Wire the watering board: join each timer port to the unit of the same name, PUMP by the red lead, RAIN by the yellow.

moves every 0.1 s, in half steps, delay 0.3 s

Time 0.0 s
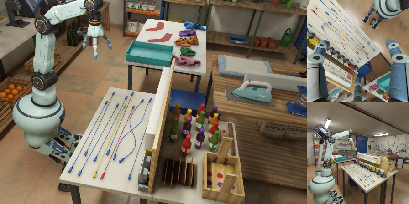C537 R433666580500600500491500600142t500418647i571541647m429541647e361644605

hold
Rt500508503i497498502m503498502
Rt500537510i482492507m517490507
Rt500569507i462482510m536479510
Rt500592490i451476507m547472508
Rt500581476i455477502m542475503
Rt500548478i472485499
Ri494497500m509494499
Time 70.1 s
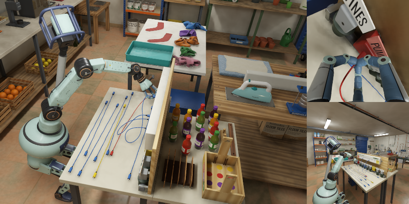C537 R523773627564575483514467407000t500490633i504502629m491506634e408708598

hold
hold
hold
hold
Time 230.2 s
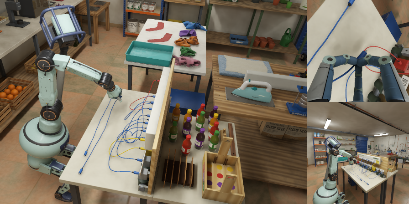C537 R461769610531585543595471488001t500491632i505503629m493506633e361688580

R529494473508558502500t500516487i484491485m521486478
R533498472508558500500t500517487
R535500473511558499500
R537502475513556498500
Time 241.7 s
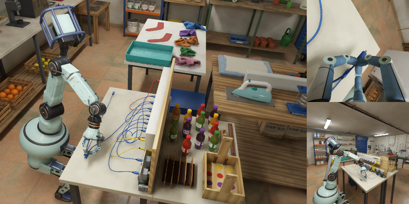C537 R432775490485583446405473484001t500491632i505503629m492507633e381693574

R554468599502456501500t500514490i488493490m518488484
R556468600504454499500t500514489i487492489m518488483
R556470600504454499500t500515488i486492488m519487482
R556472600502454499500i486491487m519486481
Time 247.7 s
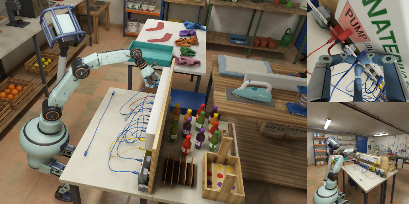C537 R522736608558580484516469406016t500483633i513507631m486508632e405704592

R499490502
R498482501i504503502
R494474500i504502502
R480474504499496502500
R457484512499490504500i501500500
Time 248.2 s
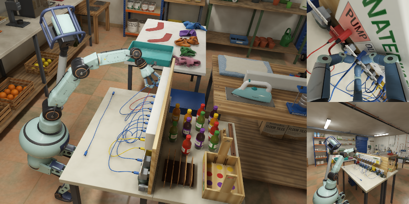C537 R521735608558580484516469406020t500482632i515509632m484509633e404704592

R436498521496478505500i498499499
R419516528493462508500i497498499
R413534535490450512500
R415542540493446510500
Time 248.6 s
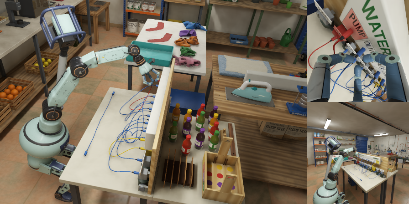C537 R517730609558580486520469407022t500482632i518511634m484509633e401701591

R419548541495444509500
R420550539495444509500
R422550539496442507500
R426550539499442504500
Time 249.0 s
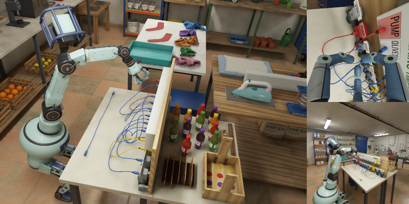C537 R501736616556583498547466419020t500482632i516509633m484509633e384693584

R426550539501442502500
R423550540501444502500
R423552542503444503500
R422556544506444502500
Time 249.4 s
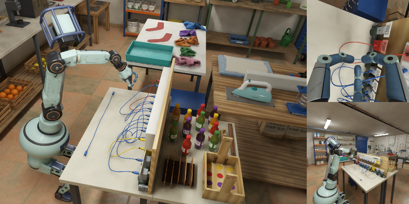C537 R481748626548585520581466452020t500482632i515509633m484509633e372690579

R420560543508444502500
R420564545510444503500
R427568543509448505500
R443568537508458509500
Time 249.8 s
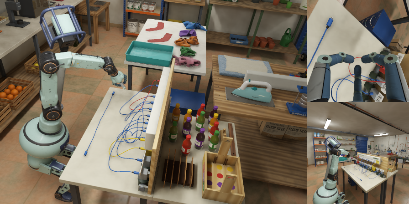C537 R465758634537585536593466485020t500482632i515509633m484509632e365689575

R460562530505470510500
R480548519504482507500
R493528508
R497514503501498502500
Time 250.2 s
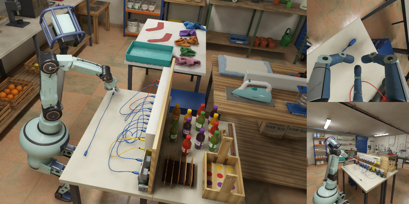C537 R447775645515583553592469522020t500482632i515509633m484509632e366689576

hold
hold
hold
R503512511
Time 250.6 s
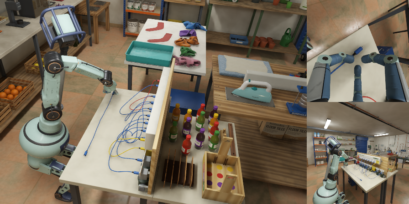C537 R444782648508583556591471529020t500482632i515509633m484509632e371690578

R503524524
R505534526
R503538520
R501534511
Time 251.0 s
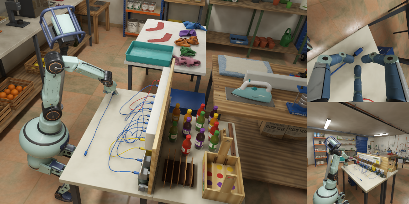C537 R444783649508583556591472529020t500482632i515509633m484509632e372690579

R501526504
R500514500
hold
Rt500504501i495497500m504498500
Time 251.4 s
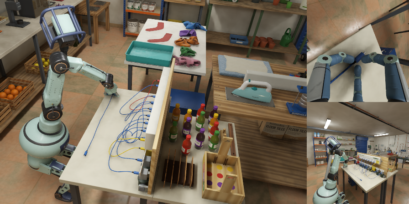C537 R445791653508583556591472530020t500482632i515509633m484509632e378691581

hold
Rm504497500
Rt500505500i500500499m504497500
Rt500500499m504497500
Rt500500499m504497500
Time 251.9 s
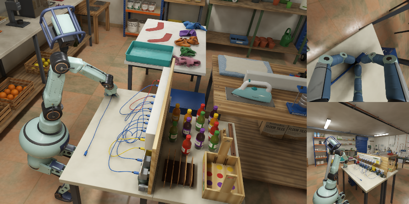C537 R445792653508583556591472529015t500485633i514508633m487508633e378691582

Rt500503497i494497497m504498496
Rm504498496
hold
Ri497498499m502498498
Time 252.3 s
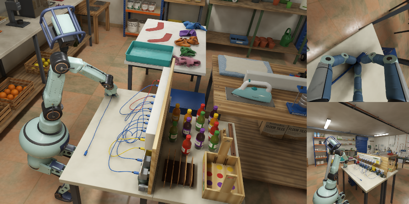C537 R445792653508583556591472529012t500487632i514508632m490506633e378691582

R499498502i500499501
R499488502
R500476500t500504498m502497498
R500466500t500504498i498499500m503496497
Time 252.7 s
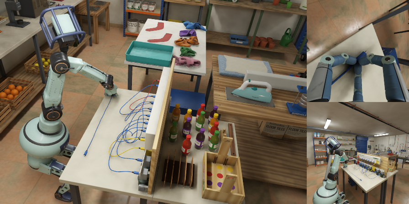C537 R445792653508583556591471529007t500487632i510506630m492506632e378691582

R500460500t500504498i497498499m504496497
R500456500t500505498i495497497m506496496
R500464500t500505497i494497496m507496495
R500482500t500506496i494497496m508495494
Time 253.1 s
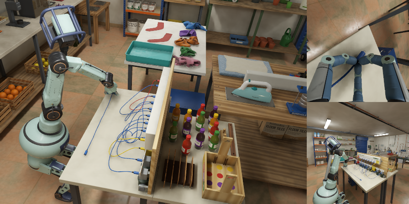C537 R444787653508583556591472529006t500489632i510506631m491505632e376691581

Rt500506496i495498498m508494494
Rt500507496i495498498m509493493
hold
Rt500508495i494497496m511492491
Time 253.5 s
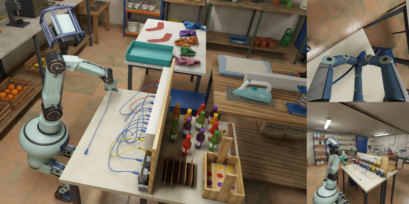C537 R444780653508583556591472529002t500490632i506503628m492506632e373690579

R513492500498506499500
R534480500496512499500t500509494i493496495m513491490
R555476498494524498500t500510493i492496494m513491489
R572482496492540500500
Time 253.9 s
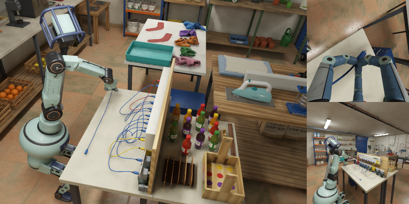C537 R444780653508583556591472529001t500490632i505503629m492506632e373690579

R580490499491550502500t500511492i491495493m515490487
R581494501491554502500t500512492i490494493
R577498500492556500500i489494492m516489486
R573498499492556498500t500513491i489493491m517489485
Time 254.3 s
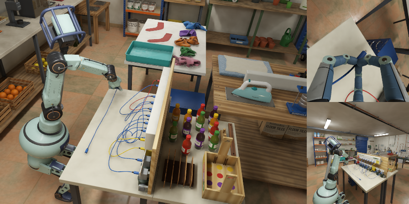C537 R456776652518585550595472513001t500490632i505503629m492506633e376691580

R569498500494554498500t500514490i488493490m518488484
R569498500497556497500t500514489i487492489m518487483
R569498500497558495500t500515488i486492488m519487481
R567498499500556494500
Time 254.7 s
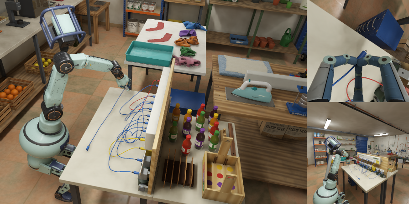C537 R474775652535588533593473475001t500491633i505503629m492506633e384693586

R569500500501556490500t500516488i485491487m520486480
R569500500501556488500
R569498500503554488500t500517486i484490485m521485478
R572498496506554487500
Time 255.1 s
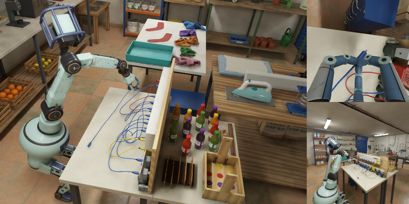C537 R487774652545587517577471444001t500491633i505503629m493507634e392697593

R571500494505550485500
R569500493505546483500
R560500495504532487500
R550500494
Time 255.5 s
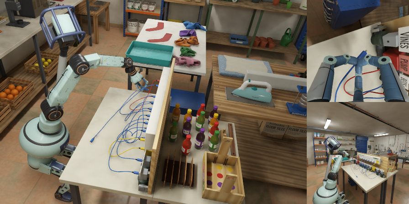C537 R505774651556583497541468415000t500491633i505503630m493507634e402704602

R533500493501502498500t500516488i485491487m520486480
Rt500513491i489493491m517488485
Rt500513490
Ri488493490m517488484
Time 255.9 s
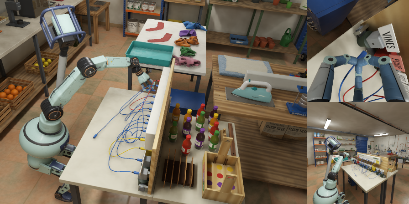C537 R518773649560578485518469407000t500491633i505503630m493507634e411712608

hold
hold
hold
hold
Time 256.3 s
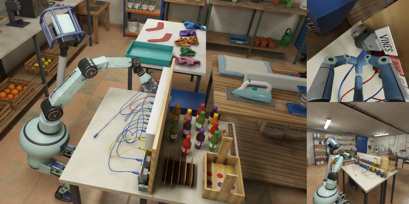C537 R520773649560578485518469407000t500491634i505503630m493507634e412713609

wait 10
R513498500501504498500
R524496497499508498500
R526498497
R521500498
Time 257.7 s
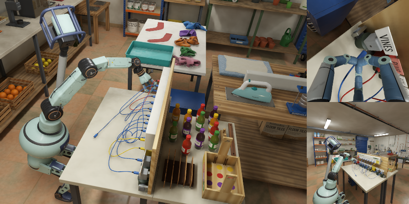C537 R520773649561578485517469407000t500491634i505503630m493507634e412713609

R518500495501500498500
R520500496t500515488i486492488m519487481
R525500495t500516487i485491486m521486479
R527502493t500518485i483490484m523485476
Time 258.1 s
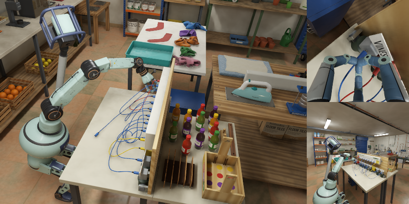C537 R525773648561578483514468406000t500491634i505503630m493507634e415717611

R523500494t500518486
R520502496
R509504497
R501504498
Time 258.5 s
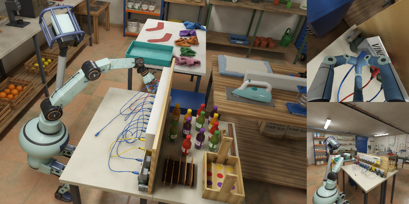C537 R526772648561578483514468406000t500491633i504503630m492506634e417719611

R499504498
R501502498
hold
hold
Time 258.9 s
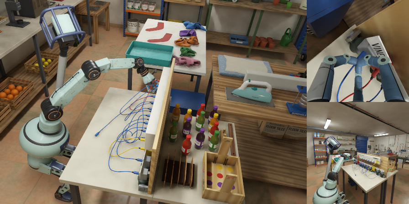C537 R526773648561577483514468406000t500491633i504503630m492506635e416718611

Rt500516487i486491486m521486478
Rt500506493i496497494m511492488
Rt500495498i507504501m497499496
Rt500491500i512506503m492502498
Rm491503500
Rt500494501i509505504m493503501
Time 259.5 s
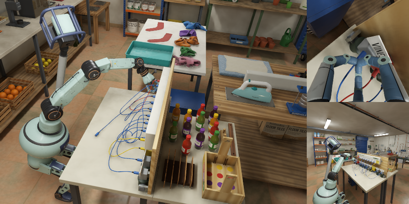C537 R526773648561577483514468406000t500491633i504503630m492507635e416718611

Rt500498500i504503501m497502500
Ri501501500
R498496499
R498490501m501500500
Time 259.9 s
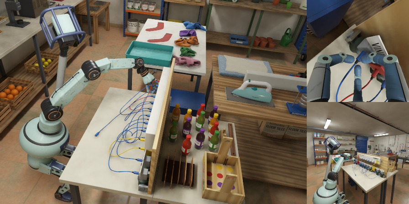C537 R526773648561577483514468406020t500482633i515509633m484509633e416718611

R495480503
R493472502
R477474499497496503500
R456480495492490506500
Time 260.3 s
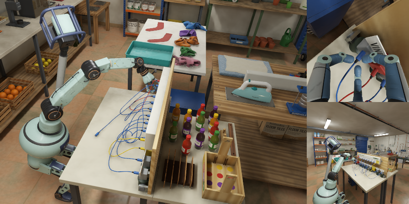C537 R526771648561577483514468406021t500482633i516509633m484509632e416718611

R434486489485480510500
R421492479476468518500
R415496471470462523500
R417500465468458524500
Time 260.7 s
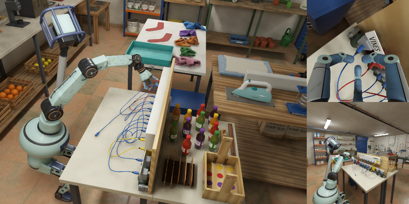C537 R521767648560578483518466408020t500482633i516509633m485509632e412713609

R420502462468456524500
R424502461468456524500
R427502459468456524500
R430502456470458524500
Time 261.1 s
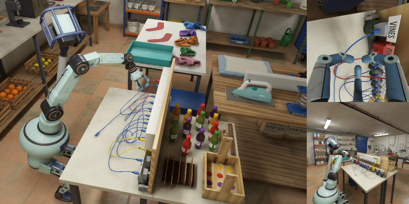C537 R501766640553583482551451429020t500482633i516509633m485509632e401703601

R433502453472456525500
R435504452472454525500
R436504450472456525500
R436504448472456525500
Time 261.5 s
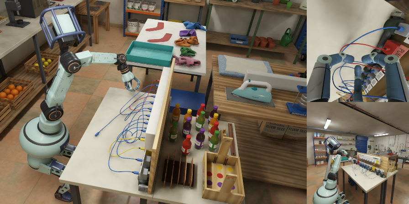C537 R484767631546586478578449463020t500482633i516509633m485509632e391696593

R437504444474454526500
R440504443473454527500
R442504441475456528500
R444504435475456528500
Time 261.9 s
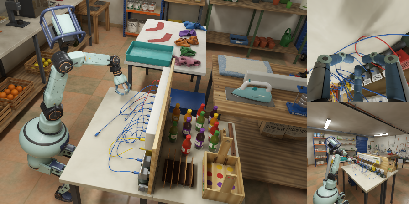C537 R470768619539589474592461503020t500482633i516509633m485509632e381692585

R444502429475456528500
R444504427476458531500
R445506419477458535500
R448506409477460537500
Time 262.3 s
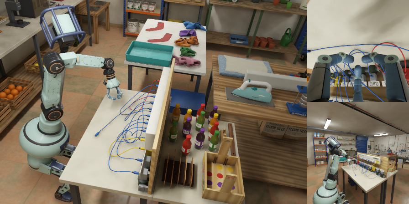C537 R457769605531590469590484541020t500482633i516509633m485509632e371690577

R452506402478464539500
R458510394479468542500
R468512388483476545500
R478518383484484547500
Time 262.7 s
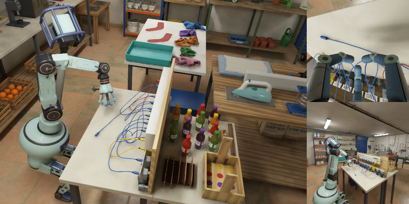C537 R444770586518590461573514567020t500482633i516509633m485509632e361689573

R489526390488490547500
R497536403493492546500
R504538430496494536500
R503536461498498522500
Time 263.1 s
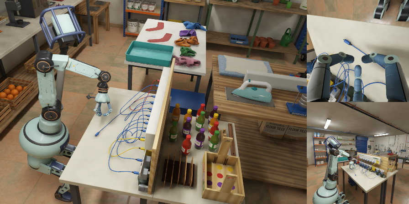C537 R437774562495587452550544575020t500482633i516509633m485509632e359688577

R503526484499498510500
R502512494
hold
hold
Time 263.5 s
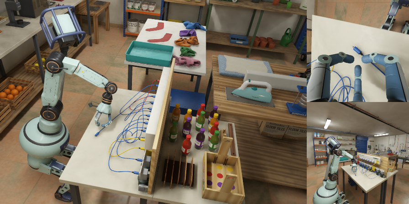C537 R436780549478584450536555575020t500482633i516509633m485509632e373690580

hold
R495512490
R490526478500502500500
R490534478
R491536483
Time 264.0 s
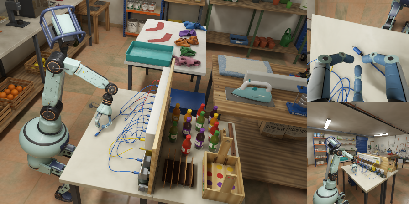C537 R436782548477583449535556576020t500482633i516509633m485509632e374690580

R495532490
R499526498
R500516500
R500504500
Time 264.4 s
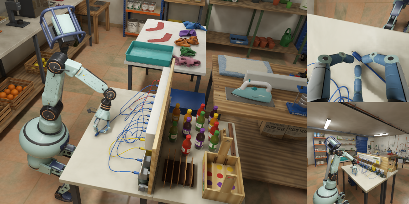C537 R434790544476583450535556575020t500482633i516509633m485509632e376691580

hold
Rt500505500i496498500m504499501
hold
Rt500505500
Rt500499500i496498500m504498500
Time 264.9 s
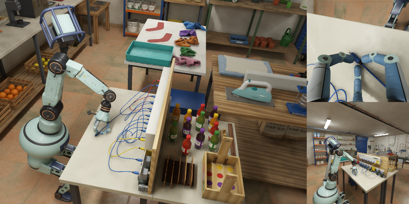C537 R434792544477583450536555575020t500482633i516508632m485508632e378691580

Ri500500501m504497500
R500504500i500501500m504497500
Rt500502499i496498497m503498497
Rt500504498i495498496m504499496
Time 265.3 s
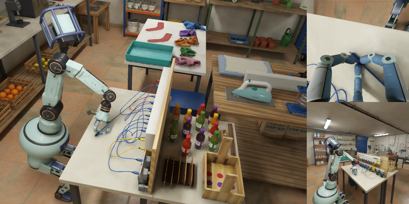C537 R434792544477583450536556575012t500486632i512507633m489507633e378691580

hold
Ri495498498m503499498
R500500500t500501501i496498499
R500492500
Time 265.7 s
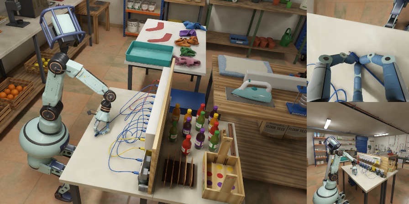C537 R434792544477583450535556575010t500485631i512506632m491505632e378691580

R500482500
R500470500t500501500i496498497m505498497
R500462500t500502499
R500458500i495498496m506498496
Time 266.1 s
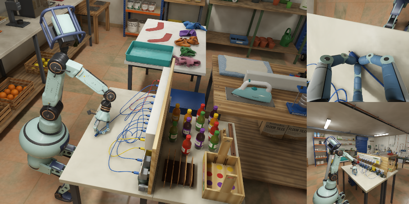C537 R434791544476583450535556575007t500487631i510505632m491505632e378691580

R500458500t500502499i494498496m506498496
R500474500i493497495m507497495
Rt500502499i492497495m508497495
Rt500503498i492497494m509497494
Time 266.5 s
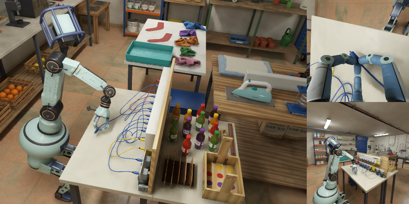C537 R434783544477583450536555575006t500488631i510504632m491504632e373690580

Rt500505498i490496493m510495493
Rt500506497i489495492m511495492
Ri488496492m511495492
Rt500504499i487495492m512495492
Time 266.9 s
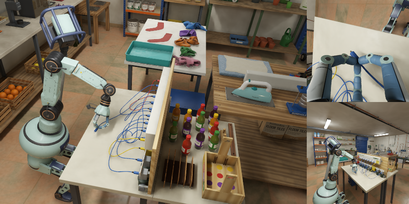C537 R434780544476583450535556575006t500488630i510504632m491504632e372690580

R502498501i487495491m513494491
R512482508501494498500t500505498i486494490m514494490
R526464518504486495500t500506497i484494488m515493488
R542456533509472492500t500507496i484493487m516493487
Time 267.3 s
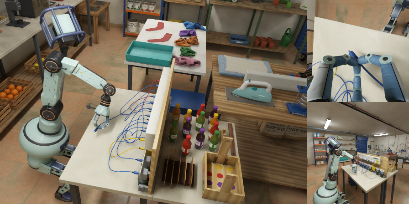C537 R434780544476583450535556575002t500492629i509503632m492503632e372690580

R556454544511456491500i483493486
R560454549513448491500t500508496i482493486m518492486
R562456550513444491500i482492485m518492485
R562458550509444492500t500508495i481492484m519491484
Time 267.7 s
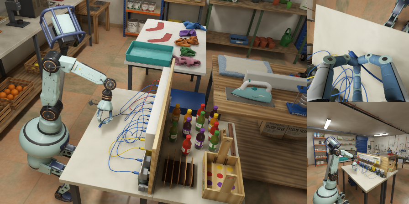C537 R442773549488586450525551582001t500492629i509503633m492503633e369689580

R559462549506444493500t500509494i480491482m520490482
R559464549506444495500t500510493m521490481
R559464547502444494500i479490481
R559462549500444494500t500511493i478490480m522489480
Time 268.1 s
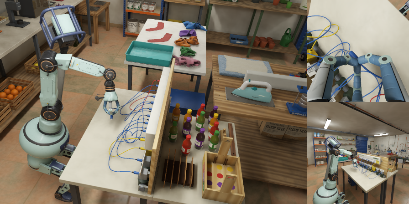C537 R456763561513589457491544589001t500493629i509503633m492503633e365688579

R559462549497444495500
R559464549495444494500t500512492i477489478m523489478
R560464549494444492500
R564460550492444491500
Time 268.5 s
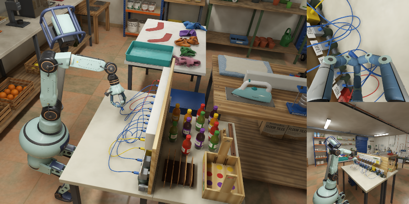C537 R468756570530589466460544580001t500493629i509503633m492503633e365689578

R568460552488446490500
R576460552487446488500
R582460547486448485500
R587466536485456487500
